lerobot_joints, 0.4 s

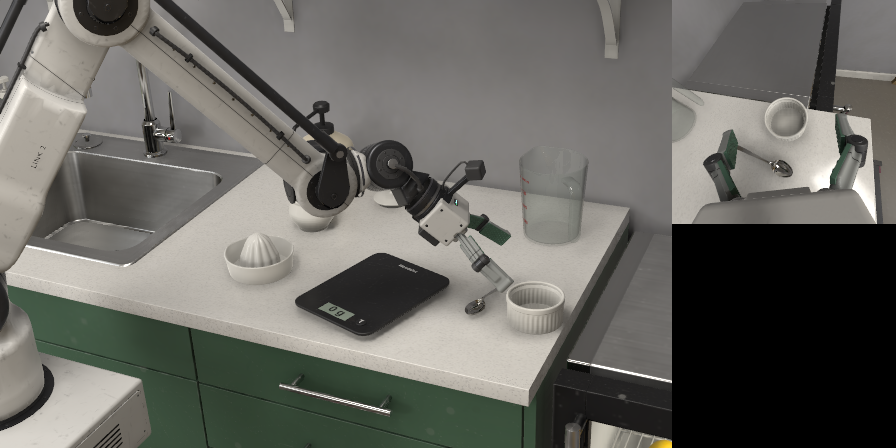R joints 44 35 139 -26 48 -144, 544 -608 1014, 25 -70 -67, -94 -34 0, 126. Torso joints 353. Camera -812 -1061 1817, 78 43 -45, 45 -89 -7
{"j1.pos": 44.0, "j2.pos": 35.1, "j3.pos": 139.5, "j4.pos": -26.0, "j5.pos": 48.1, "j6.pos": -144.0, "grip.pos": 100, "t1.pos": 353.3}

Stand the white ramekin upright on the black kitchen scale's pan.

{"j1.pos": 44.4, "j2.pos": 37.0, "j3.pos": 140.2, "j4.pos": -25.6, "j5.pos": 47.9, "j6.pos": -144.5, "grip.pos": 100, "t1.pos": 353.3}
